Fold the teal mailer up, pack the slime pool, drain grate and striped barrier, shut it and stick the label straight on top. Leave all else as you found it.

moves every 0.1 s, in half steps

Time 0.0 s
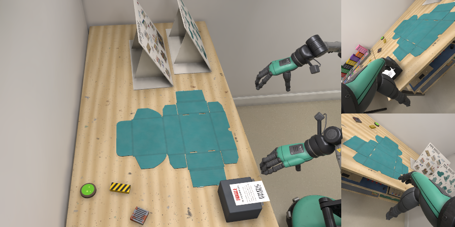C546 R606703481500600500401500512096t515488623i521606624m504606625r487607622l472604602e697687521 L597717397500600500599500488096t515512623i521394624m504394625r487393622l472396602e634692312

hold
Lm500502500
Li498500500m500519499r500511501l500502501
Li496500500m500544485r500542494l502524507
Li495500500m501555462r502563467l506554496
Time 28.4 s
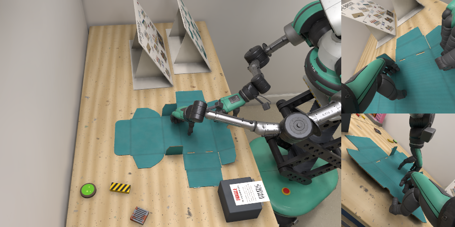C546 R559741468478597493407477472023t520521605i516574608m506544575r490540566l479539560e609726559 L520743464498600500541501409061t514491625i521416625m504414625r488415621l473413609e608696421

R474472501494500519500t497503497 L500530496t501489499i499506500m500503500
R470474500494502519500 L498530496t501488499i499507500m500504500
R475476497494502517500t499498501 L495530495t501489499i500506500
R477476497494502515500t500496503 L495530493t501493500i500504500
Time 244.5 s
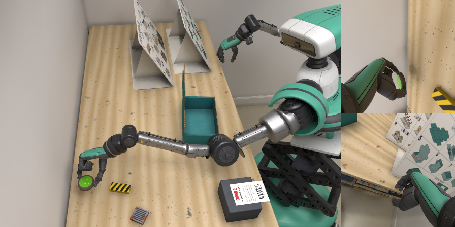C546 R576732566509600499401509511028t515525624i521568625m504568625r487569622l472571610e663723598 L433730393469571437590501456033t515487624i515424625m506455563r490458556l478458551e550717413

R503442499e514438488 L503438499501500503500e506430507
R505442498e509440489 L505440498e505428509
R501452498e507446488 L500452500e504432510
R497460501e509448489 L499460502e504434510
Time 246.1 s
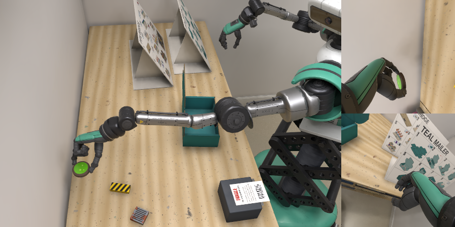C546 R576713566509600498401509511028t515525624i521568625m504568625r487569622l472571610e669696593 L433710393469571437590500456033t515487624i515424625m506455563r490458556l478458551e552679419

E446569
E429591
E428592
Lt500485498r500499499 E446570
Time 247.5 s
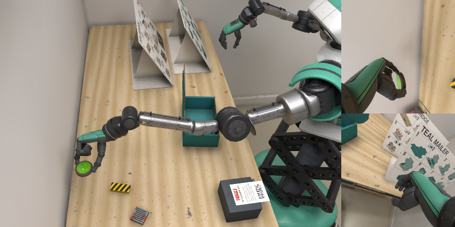C546 R576713566509600498401509511028t515525624i521568625m504568625r487569622l472571610e669696593 L436710394469572437590501457033t515487624i515424625m506455563r490457556l478458551e555688414

L556502510504498498500
L567504515506498498500
L575504519506498496500
L571504517504498496500e546538452
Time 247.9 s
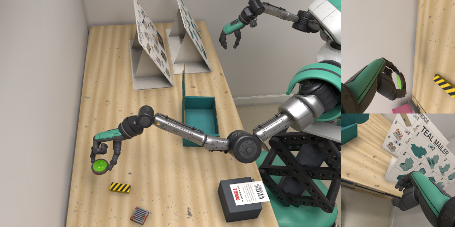C546 R576713566509600498401509511028t515525624i521568625m504568625r487569622l472571610e669696593 L449711396471574439591501457033t515487624i515424626m506455563r490457555l478458551e564699401

L558502512504498498500e535528467
L540504508
L524502503502498498500
hold
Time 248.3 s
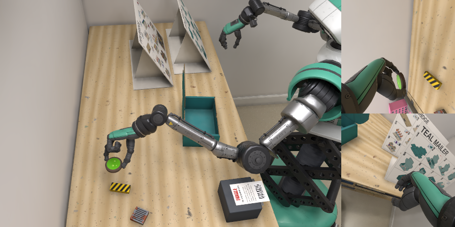C546 R576713566509600498401509511028t515525624i521568625m504568625r487569622l472571610e669695592 L458712398471575440591501458033t515487624i515424626m506455563r490457555l478458551e570704396

L504498500
hold
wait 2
R502494500 L500494500
R502478498e496496490 L502480500e502480498
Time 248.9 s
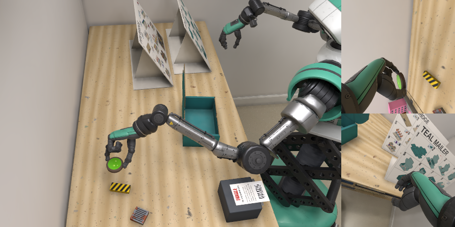C546 R576712566509600498401509511028t515525624i521568625m504568625r487569622l472571610e669695592 L459712398472575440591501459033t515487624i515424626m506455563r490457555l478458551e570704396

R502460498502500500500e497484482 L502460498502500500500e504460498
R502444498e497470478 L502442496502500502500e504446500
R502444498e497466480 L504442498e502444502
R500452500e499466482 L502452500e502448504
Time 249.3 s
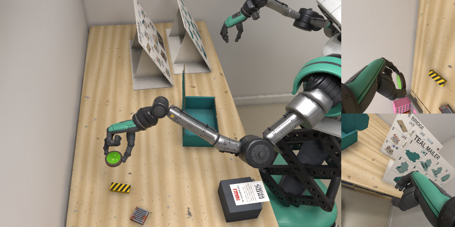C546 R576702566509600499401509511028t515525624i521568625m504568625r487569622l472571610e668690589 L459701398472576441591502459033t515487624i515424626m506455563r490457555l478458551e570694396

R498458500e501468482 L498458502e502452504
R498464500e501470482 L498466502e504454506
R498474500e505474480 L500474502e506456504
Re505488484 L500490500498500498500
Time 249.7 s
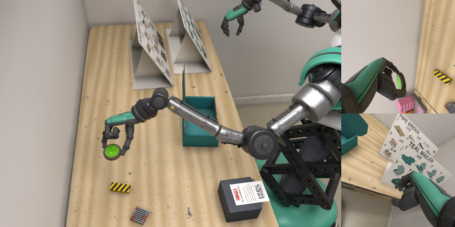C546 R576694566509600499401509511028t515525624i521568625m504568625r487569622l472571610e668684585 L459694398472576441591502459033t515487624i515424626m506455563r490457555l478458551e571684397

L500502500
R500506500
hold
hold
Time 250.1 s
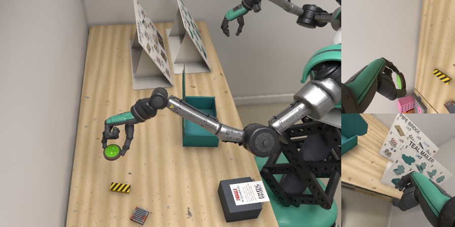C546 R576695566510600499401510511028t515525624i521568625m504568625r487569622l472571610e668684584 L459695398473575440591500459033t515487624i515424626m506455563r490457555l478458551e571683397

L514450511502500500500
L525406521
L529384527
R502498502498500500500 L529388529502500500500
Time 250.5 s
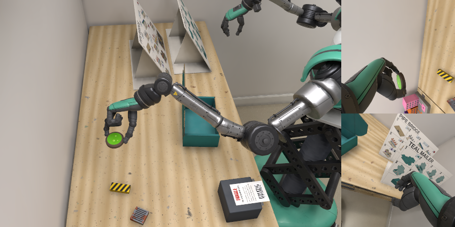C546 R576695566509600499401509511028t515525624i521568625m504568625r487569622l472571610e668684584 L463680402472576441591501459033t515487624i515424626m506455563r490457555l478458551e569679397

R500498500 L527388529
L527388527502498498500
L527390527502498498500
L527390529
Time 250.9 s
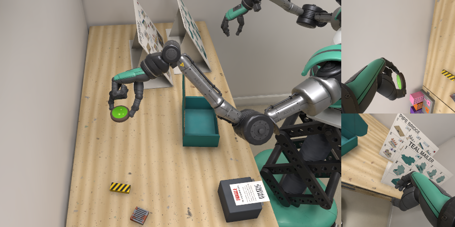C546 R576695566510600498401510511028t515525624i521568625m504568625r487569622l472571610e668684584 L468657408473577442591501459033t515487624i515424626m506455563r490457555l478458551e564670402

L527390529502498498500
L529388527
L529388527502500500500
L529390527502500500500
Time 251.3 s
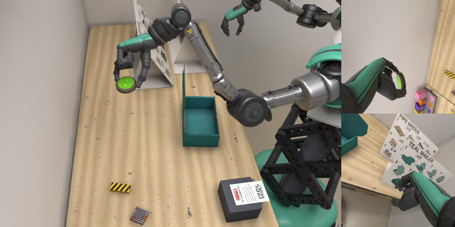C546 R576695566510600498401510511028t515525624i521568625m504568625r487569622l472571610e668684584 L474634414474578442591501459033t515487624i515424626m506455563r490457555l478458551e558658410

L535394531
L543402538502498500500
L562426549504498498500
L576448557e499476518
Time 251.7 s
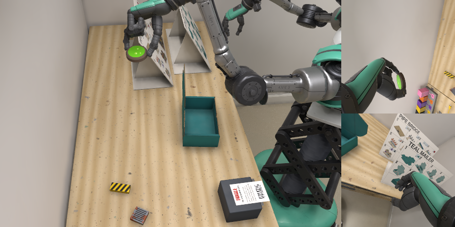C546 R576695566510600498401510511028t515525624i521568625m504568625r487569622l472571610e668684584 L484614422475579444592501460033t515487624i515424626m506455563r490457555l478458551e556645418

L570470551504500500500e509474466
L556490540e521462425
Re504494500 L549504528504498498500e529456419
L551506530e531456435
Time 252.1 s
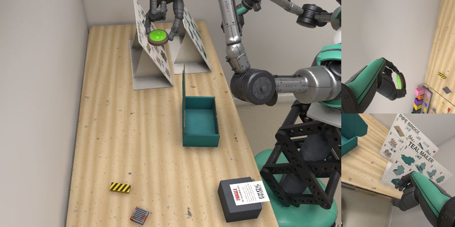C546 R576694566509600498401509511028t515525624i521568625m504568625r487569622l472571610e668683584 L497610431475579445592502461033t515487624i515424626m506455563r490457555l478458551e560638408

L562506543506500496500e534448445
L574502555506500496500e538438455
R500498502 L586500559506500496500e541434464
L594502562506498496500e541434476
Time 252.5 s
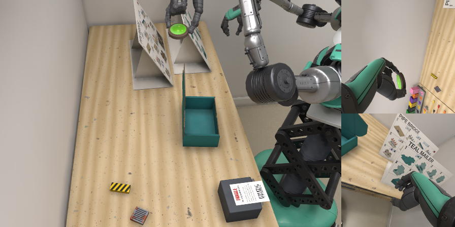C546 R576695566510600498401510511028t515525624i521568625m504568625r487569622l472571610e668684584 L511611441476581446592501461033t514487624i515424626m506455563r490457555l478458551e567627398

L596502564508498496500e541432488
L595502566e538434498
L590522560506500496500e530454499
L578550551506498496500e518478497
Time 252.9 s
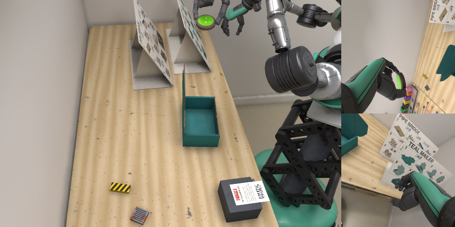C546 R576695566509600498401510511028t515525624i521568625m504568625r487569622l472571610e668684584 L531613454478583449593501462033t514487624i515424626m506455563r490457555l478458551e575614397

L553582532e502510488
L527602513504500496500e493534478
L512614500e489548472
L506616496e489550472
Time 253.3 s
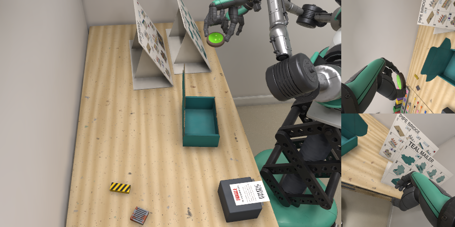C546 R576695566510600498401510511028t515525624i521568625m504568625r487569622l472571610e668684584 L539633458480584450593501463033t514487624i515424626m506455563r490457555l478458551e575619392

L506616496502500498500e491550474
L506616496e495548476
L506616496
L504614496502500500500
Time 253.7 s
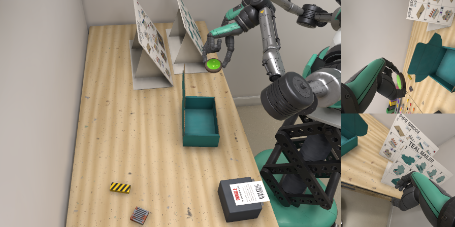C546 R576695566510600498401510511028t515525624i521568625m504568625r487569622l472571610e668684584 L540657457480585451593500463033t514487624i515424626m506455563r490457555l478458551e573630387

L504614494
L506614494502498498500
L506614494e498532490
L506614496502500498500e498530492
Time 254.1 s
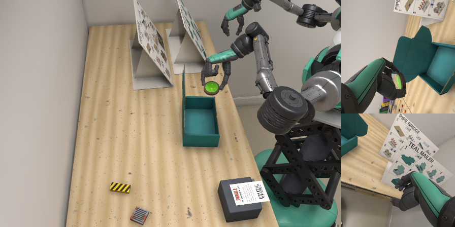C546 R576695566509600498401510511028t515525624i521568625m504568625r487569622l472571610e668684584 L540681456481586452593500464033t514487624i515424626m506455563r490457555l478458551e572638385

L506614496
L504614494502500500500
Re502500500 L504606494e494542502
L504592496502500500500e494542502
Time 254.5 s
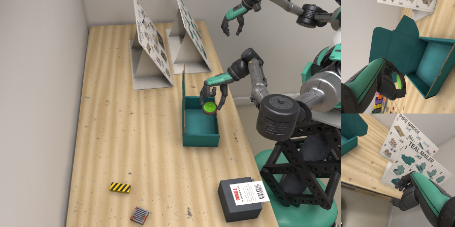C546 R576695566509600498401510511028t515525624i521568625m504568625r487569622l472571610e668684584 L541705455482586452593500464033t514487624i515424626m506455563r490457555l478458551e571645385

L504568496e494524504
L504544498502500500500e498516504
L502522500
L500510498
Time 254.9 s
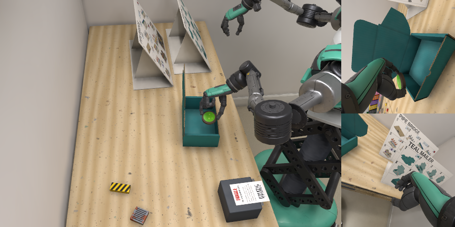C546 R576694566509600498401509511028t515525624i521568625m504568625r487569622l472571610e668683584 L542716455482587453593500464033t514487624i515424626m506455563r490457555l478458551e570650386

L500504500
hold
hold
hold
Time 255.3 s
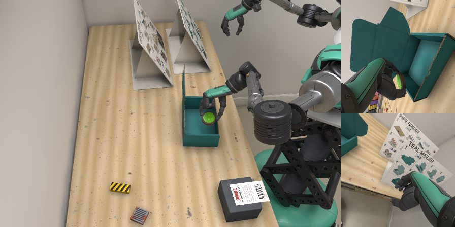C546 R576695566510600498401510511028t515525624i521568625m504568625r487569622l472571610e668683584 L542716455482587453593500464033t514487624i515424626m506455563r490457555l478458551e570650386

L488520498
L474542497
L472560497
L480566499e489522514
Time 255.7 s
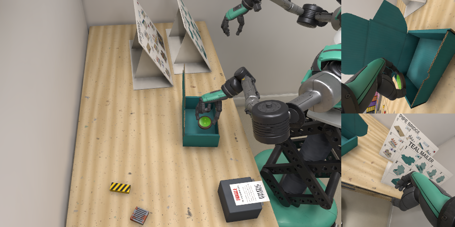C546 R576695566509600498401510511028t515525624i521568625m504568625r487569622l472571610e668683584 L538724455482587453593500464033t514487624i515424626m506455563r490457555l478458551e569651388

L492572500500502500500
L500572500
L502560500500500500500
L502548500
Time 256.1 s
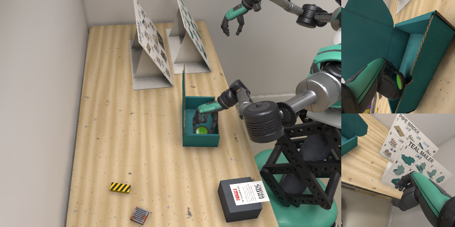C546 R576695566509600498401510511028t515525624i521568625m504568625r487569622l472571610e668684584 L537738455482586453593500464033t514487624i515424626m506455563r490457555l478458551e566656392

L500536500
L500528498
L500514500
hold
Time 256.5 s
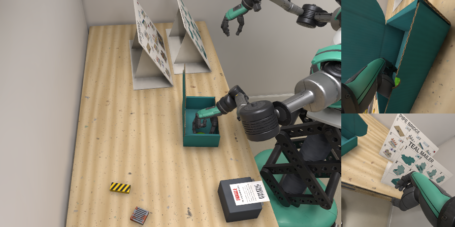C546 R576695566509600498401510511028t515525624i521568625m504568625r487569622l472571610e668684584 L537744455482586453593500464031t513486624i515426625m506455563r490457555l478458551e565658394

Lt503485498i502516497
hold
E502499
L502502498 E519495
E548487
E578479
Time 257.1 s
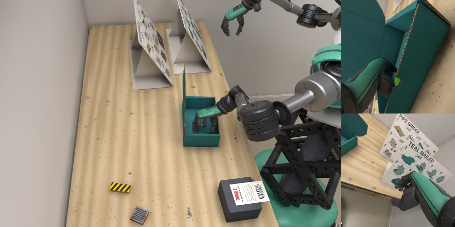C546 R576695566509600498401510511028t515525624i521568625m504568625r487569622l472571610e668684584 L537744455482587453593500464030t514485624i515426625m506455563r490457555l478458551e565658394

E595475
E589477
E562484
hold
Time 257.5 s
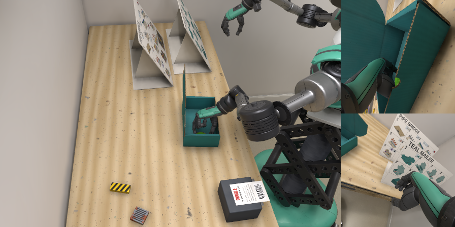C546 R576695566509600498401510511028t515525624i521568625m504568625r487569622l472571610e668684584 L537744455482587453593500464030t514485624i515426625m506455563r490457555l478458551e565658394

hold
hold
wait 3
L501500498t503488499i501512498
L500498500t501495500i500505500
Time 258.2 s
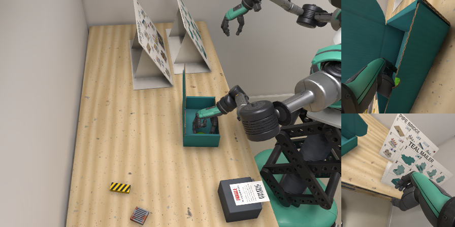C546 R576695566509600498401510511028t515525624i521568625m504568625r487569622l472571610e668684584 L537744455482587453593500464030t514486624i515426625m506455563r490457555l478458551e565658394

Lt500501500i500499500
Lt500501500i500499500
Lt500502500i500498500
L501492498t500502500i500498500
L501460498t500505500i500494500m500500501r500500501l500500501
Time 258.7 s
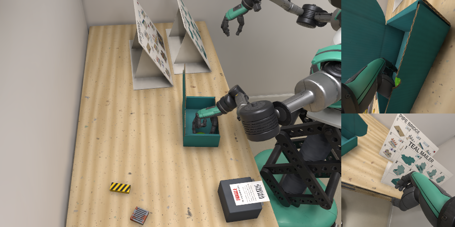C546 R576695566510600498401510511028t515525624i521568625m504568625r487569622l472571610e668684584 L537743455482586453593500464034t514488624i515423626m506455563r490457555l478458551e565658394

L500426500t500508500i500490500m500501505r500501504l500501504
L502406501t501507500m500500506r500503505l501503504
L504406500t501503500m500500506r500502506l500501504
L516418500t501499500m500500506r500501503
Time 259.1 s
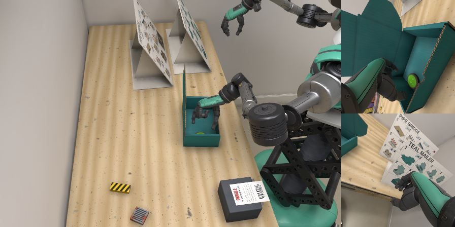C546 R576695566509600498401510511028t515525624i521568625m504568625r487569622l472571610e668684584 L537726455482587454593500464046t514495624i515413626m506455569r490460561l478461555e569654387

L531436499m500501505r500500502l500500502
L531456499r500500502
L519470499l500500502
L509486500m500500501r500500502l500500502
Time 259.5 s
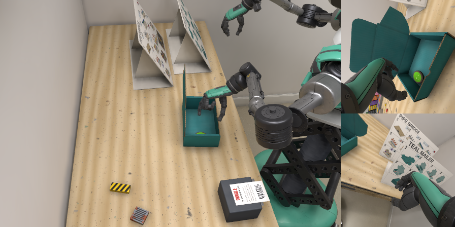C546 R576695566509600498401510511028t515525624i521568625m504568625r487569622l472571610e668684584 L542716454482587453593500464044t515494624i515413626m506456574r490460564l478460557e571653385

L503494502r500500502
L502498501r500500502l501500501
Ll501500501
hold
Ll500501501
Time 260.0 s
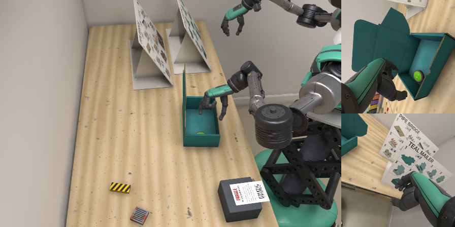C546 R576695566509600498401510511028t515525624i521568625m504568625r487569622l472571610e668684584 L543715455482586453593500464044t515494624i515413626m506456574r490460566l479460559e571652385

L497492496t500502500i500498500
L486458483503500499500
L476420468505500498500
L471400461506500497500
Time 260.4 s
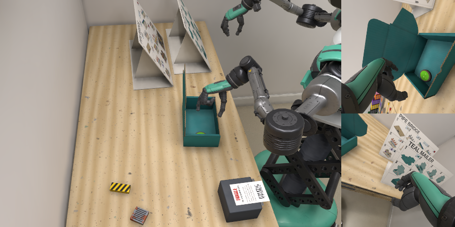C546 R576695566510600498401510511028t515525624i521568625m504568625r487569622l472571610e668684584 L540704450483588455593500464047t515495624i515411626m506456574r490460566l478461560e576652379

L471396458505500498500
L469396457504500497500
L468396459504500497500
L468398459505500498500
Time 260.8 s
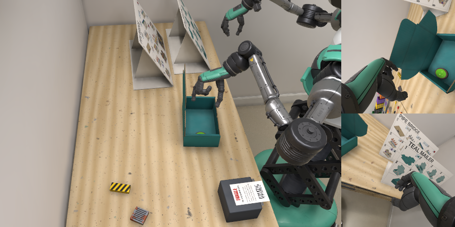C546 R576695566509600498401510511028t515525624i521568625m504568625r487569622l472571610e668684584 L533683442484590459593500463047t515495624i515411626m506456574r490460566l478461560e585652371

L468398459505500498500
L468398459504500497500
L470396460504500497500
L470396460505500498500
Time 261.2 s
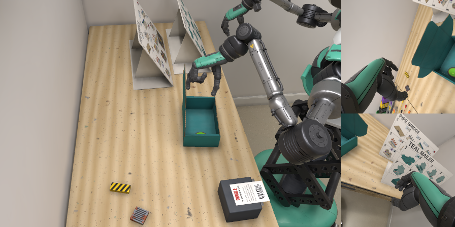C546 R576695566509600498401510511028t515525624i521568625m504568625r487569622l472571610e668684584 L527661434485591462593500463047t515495624i515411626m506456574r490460566l478461560e586651370

L470398460505500498500
L469398457505500498500
L466406454505500498500
L459444443506500497500
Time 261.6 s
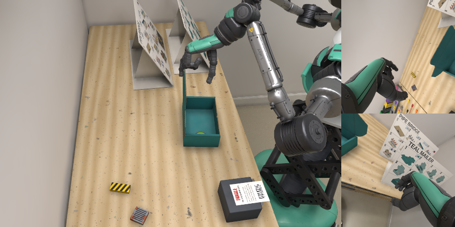C546 R576695566509600498401510511028t515525624i521568625m504568625r487569622l472571610e668684584 L520642425487593467593500463047t515495624i515411626m506456574r490460566l478461560e583647373

L449490432506500497500
L450540430e526526478
Re498504499 L456574436503500499500e535540474
L462590442504500500500
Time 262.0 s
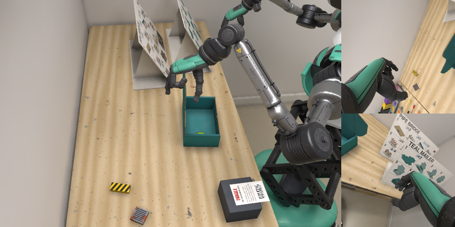C546 R576695566509600498401510511028t515525624i521568625m504568625r487569622l472571610e668684584 L510651411489595470593499463047t515495624i515411626m506456574r490460566l478461560e587651369

L462590445504500500500
L462594445503500499500
L462592445505500498500
L461592444e526522490
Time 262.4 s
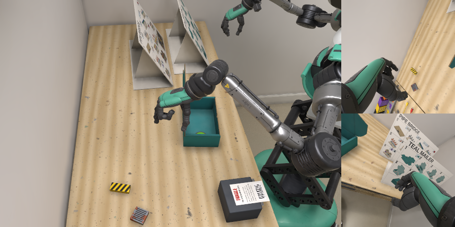C546 R576695566509600498401510511028t515525624i521568625m504568625r487569622l472571610e668684584 L502670400490596473593499463047t515495624i515411626m506456574r490460566l478461560e595657365

L462592442504500500500e517520494
L462590445504500500500
L463592443504500497500
L462590445503502499500
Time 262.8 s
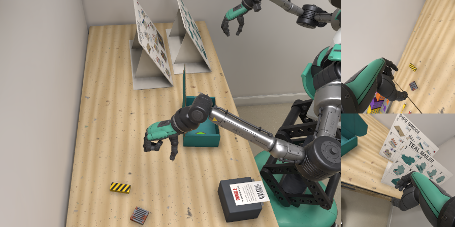C546 R576695566510600498401510511028t515525624i521568625m504568625r487569622l472571610e668684584 L494689388492597476593499463047t515495624i515411626m506456574r490460566l478461560e598660364

L461590444504502500500
L460590445504500500500
L460590445504500500500
L461590446505500498500
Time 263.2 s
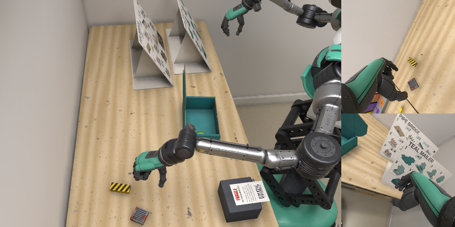C546 R576695566509600498401510511028t515525624i521568625m504568625r487569622l472571610e668684584 L486709376492598480592499462047t515495624i515411626m506456574r490460566l478461560e595658365

L461588446
L465580453503500499500
L471566458
L478544469502500501500
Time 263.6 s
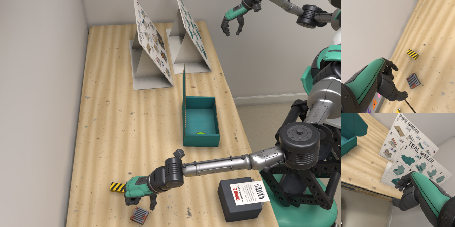C546 R576695566509600498401510511028t515525624i521568625m504568625r487569622l472571610e668684584 L479725367494598482593499462047t515495624i515411626m506456574r490460566l478461560e585655371

L486528481
L491514491
hold
hold
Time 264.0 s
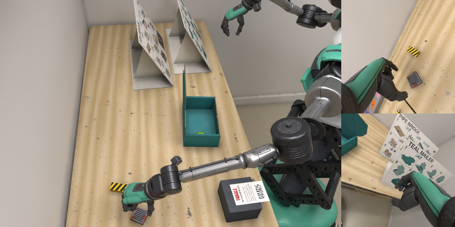C546 R576695566509600498401510511028t515525624i521568625m504568625r487569622l472571610e668684584 L477727365493598482593499462047t515495624i515411626m506456574r490460566l478461560e581654375

hold
hold
hold
L499500502
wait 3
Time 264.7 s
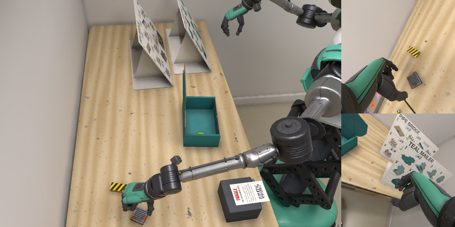C546 R576695566510600498401510511028t515525624i521568625m504568625r487569622l472571610e668684584 L477727365493598482593499462047t515495624i515411626m506456574r490460566l478461560e581654375

L504530514502504501500
L505558524502508501500
L505570519e482516520
L502560505e484520521
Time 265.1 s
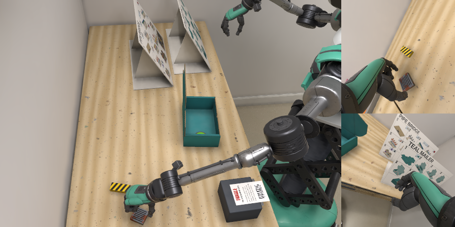C546 R576695566510600498401510511028t515525624i521568625m504568625r487569622l472571610e668684584 L478739369492598483591500459047t515495624i515411626m506456574r490460566l478461560e578656377

L503548499e488520516
L502532501
L503518499
hold
